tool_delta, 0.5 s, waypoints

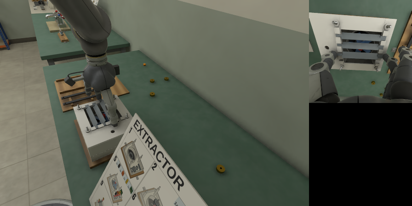R -160 406 474, 0 100 0, -53 0 85, 137, tips 0 -83 176, 30 111 167, 0 78 178, -30 114 166. Base. Camera 511, 3 63 78, 100 -5 0

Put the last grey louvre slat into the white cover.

R499565468500500500513t500495500i500512491m500508500r500507493 B500500500
